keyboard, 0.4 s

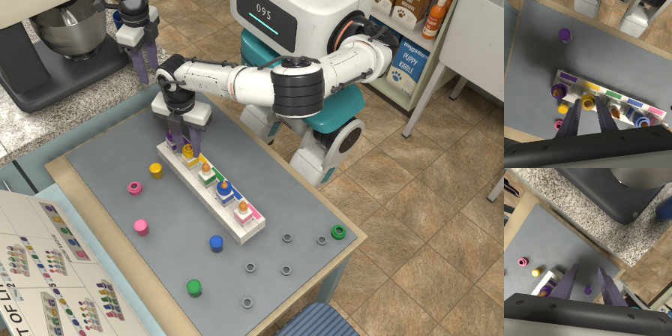R -272 842 901, 0 100 0, 33 0 94, 48. L -154 905 688, 0 100 0, 94 0 -33, 34. Base. Camera 1019, 1 82 57, 100 -1 0

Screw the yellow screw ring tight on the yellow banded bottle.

L> w1 e47 x34
